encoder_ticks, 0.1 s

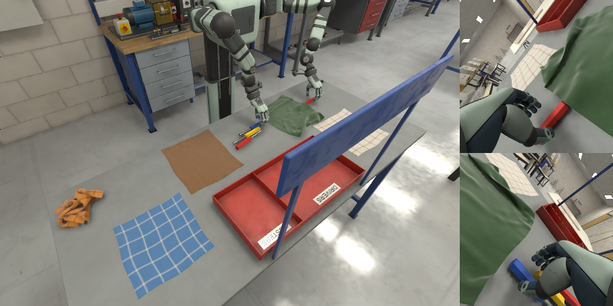R joints 106 15 31 115 30 42 -7, 463 -129 40, 0 -1 -100, 100 7 0, 40, tips 13 13 104, 17 65 106, 4 66 105, -11 66 103. L joints 99 47 42 114 28 42 -37, 475 235 41, 0 0 -100, -100 -4 0, 39, tips 12 -13 104, 18 -65 105, 4 -65 105, -11 -66 102. Torso joints 838. Base. Camera 1146 -794 770, -57 39 -72, 58 82 -1
3256,2216,2396,3355,2387,2526,1971,40,13,13,104,17,65,106,4,66,105,-11,66,103,3174,2587,2527,3347,2365,2522,1626,39,12,-13,104,18,-65,105,4,-65,105,-11,-66,102,838,0,0,2048

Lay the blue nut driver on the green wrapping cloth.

3234,2211,2388,3338,2369,2535,1959,40,13,13,104,17,65,106,4,65,105,-11,66,103,3153,2579,2519,3331,2333,2529,1609,39,12,-13,104,18,-65,105,4,-65,105,-11,-66,102,838,0,0,2048
